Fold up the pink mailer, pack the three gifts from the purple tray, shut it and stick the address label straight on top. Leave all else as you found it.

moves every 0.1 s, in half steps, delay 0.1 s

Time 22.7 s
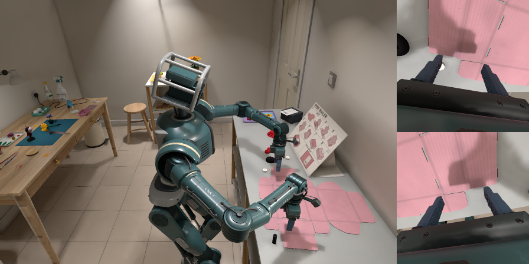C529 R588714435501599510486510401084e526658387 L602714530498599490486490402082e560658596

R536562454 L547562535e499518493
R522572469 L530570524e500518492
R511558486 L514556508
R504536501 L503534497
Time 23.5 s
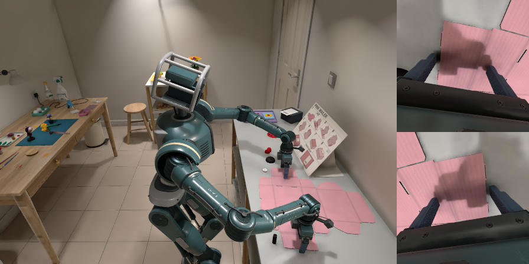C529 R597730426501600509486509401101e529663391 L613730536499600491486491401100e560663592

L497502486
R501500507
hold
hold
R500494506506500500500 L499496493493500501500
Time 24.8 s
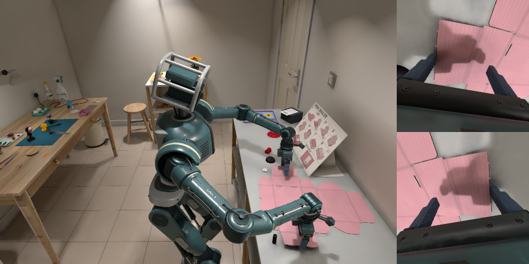C529 R597725428502598518486518403101e527662389 L612725534497598481487481403100e559662595

hold
R501496507504500499492 L499496493497500500493
R500486508507500499500 L497486492493500501500
R499476510511498500485 L496474487490502502489
R499472513510498498500 L494472486490502502500
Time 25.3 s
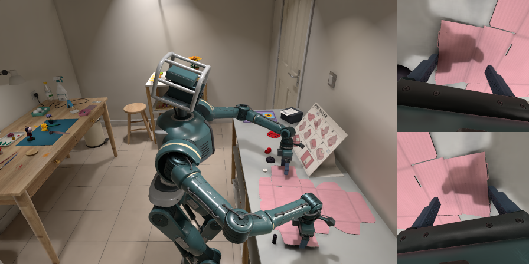C529 R597724427503598519486520403094e526662388 L612724535497598480487480403094e559662596

R500476517507498499491 L494474480493500501491
R502478518 L496478482
R502482518 L496480482
R500488514503500500500
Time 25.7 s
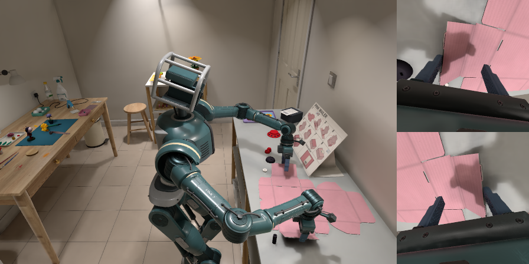C529 R597718429503597523487523404078e526660388 L612719533497597477487477403078e559661596

L499494493
hold
R500500503
R500498506501500501486 L499498493497502500486
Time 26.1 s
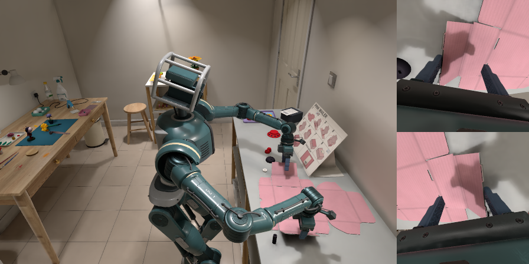C529 R597717430503597523487523404078e526660388 L611717532497597477487477404078e559660596

R502488513 L498488484
R503478525501500499477 L496478473500500500476
R505478535 L494476466
R505482535500500500493 L493482465500500500492
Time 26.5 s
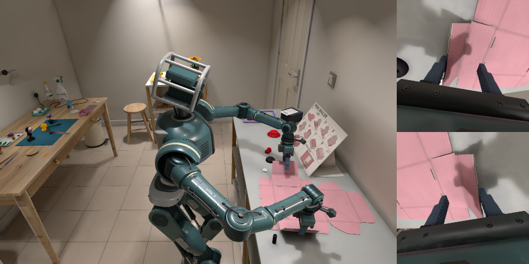C529 R598714432503597523486524404055e527659388 L611715530497597477487476404056e560660595

R503476520 L497476480500500500500
R507470501497500500496 L506468497501500499497
R538478495493500499500e526480522 L538476493506500497500
R572494498491500497500e551482550 L571494480508500494500
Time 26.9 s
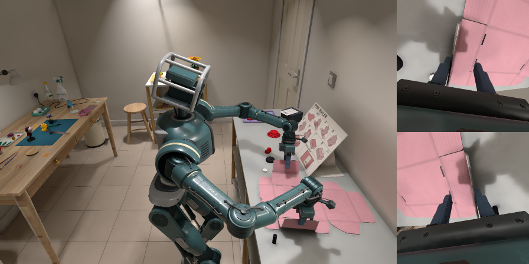C529 R599709436503597522486523404045e530658390 L611710526497597477487477404045e562658593

R593504499490500496500 L589504472510500493500
R592510501489500494500 L589510475508500491500e530486409
R574530502490500496500 L571530480507500493500e520496416
R554558502491500497500 L552558484508500494500e511510426
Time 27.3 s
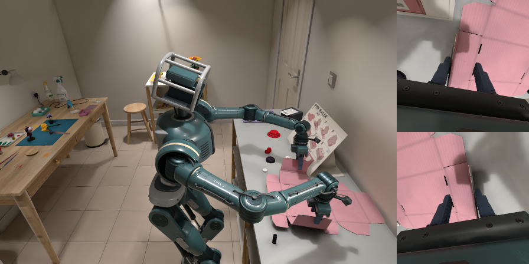C529 R616709436505599515487516402045e541655404 L627710521501599483486484402045e568655576

R531582503493500499500 L530580490507500496500e504528445
R511588503493500499500 L511584494506500497500
R503572503 L501574496
R500554506 L500554494
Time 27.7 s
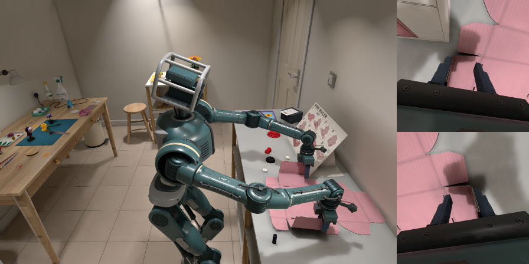C529 R623724436506599510486510401045e547660416 L634724519503599488486489402045e569660564

R503530514 L500528486
R504514521 L498512479
R504502527 L497502475
R505502530504498499500 L497502472
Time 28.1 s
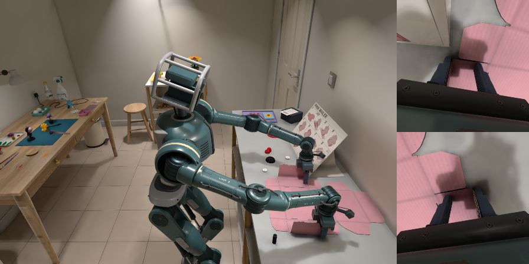C529 R623731436506600507486508401046e547663418 L634731519503599490487491401047e568663561

L497500472
hold
R504500527
hold
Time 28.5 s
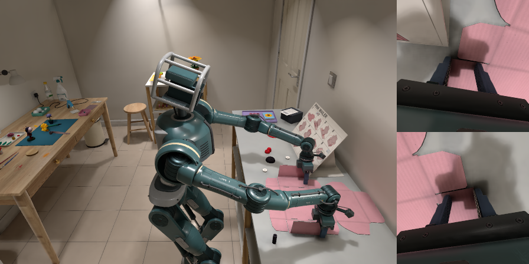C529 R623731436506600506486507401047e547663419 L634731519503600492487492401048e569663560

L497500475
R502498516507496499500 L498498484493502499500
R499496507507494499500 L497496494493500499500
R489496506 L490496496494500500500
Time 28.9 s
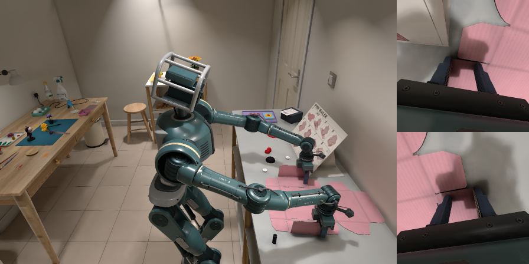C529 R623730436506600507487508401046e547663418 L634731519504600491487492401046e569663560

R476498510 L479498496
R465500510503502500500 L470500496497502500500
R459502513 L466502497497504500500
R463504512503502500500e477500461 L467502496
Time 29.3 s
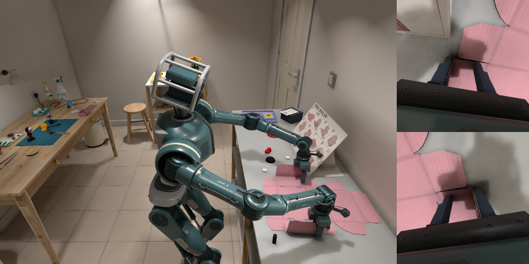C529 R618730436506599508487509401045e544663411 L630730520504599490487491401046e568663567

R472502509503502500509 L475502497497502500509
R482496496503500500500 L486498506
R490492482503500500522 L497492520499502501521
R493486459 L506484542
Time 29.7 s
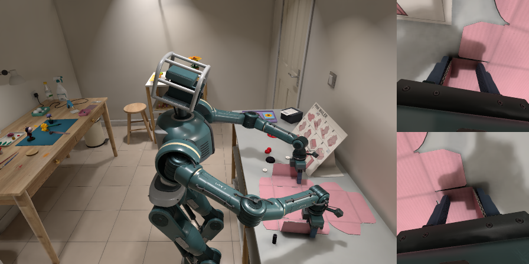C529 R613730436506599509486510401059e540663405 L626730521504599489485490402059e567664573

R491478446500500500512 L509478556500500500511
R490470436 L508472564e491482547
R491460438500500500487 L509462559500500500487e493474541
R497440463503500500500 L506440537499500501500e496468530
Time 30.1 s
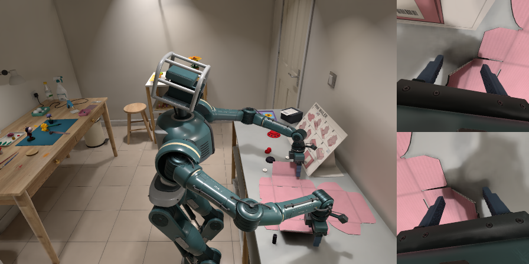C529 R611724424507599509486510401075e536661398 L628725533504599489485490402075e566661581

R504422493503500500475 L504424507497500500474
R523432525503500500500 L512432470497500500500
R540454548 L522454443
R553488560 L528486426499500501500
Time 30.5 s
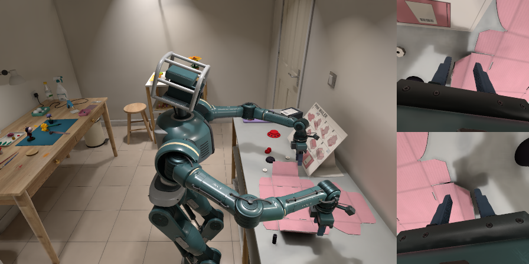C529 R614710425507599512486512402045e536655397 L630710531504599487485488402045e566655583

R553516560 L526516428
R536550544499500499500 L517550449501500499500
R516570521496500499500 L508570474504500499500
R506554506e509516520 L501552493504500499500
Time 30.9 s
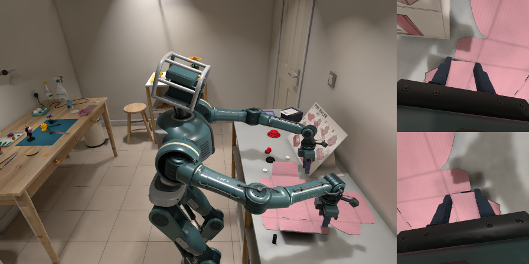C529 R622716436506599511486512402045e545656411 L634716519503599488485488402045e570656566

R501520501497500500500
hold
hold
hold
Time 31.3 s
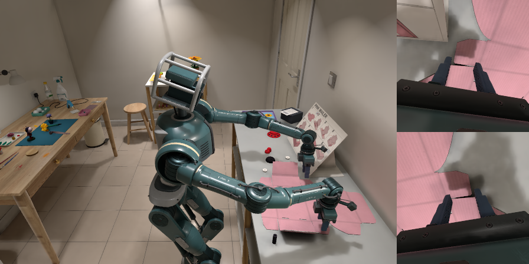C529 R623720436506599509486510401045e546658414 L634721518503599489485489402045e569659564

hold
R501528501 L501528499
R504554501 L503556497500498500500
R503556503 L501556496
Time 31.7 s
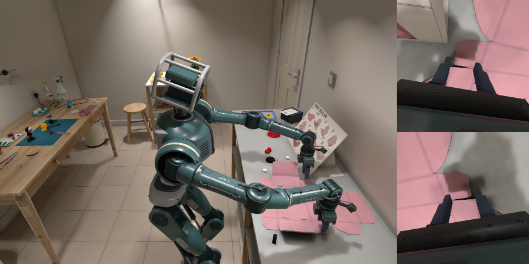C529 R623724436506599509486510401045e546659415 L634725518503599489485489402045e569660563

R503536506 L500536494
R500518508 L499516493
R503506511 L498506490
R502502513 L498502487
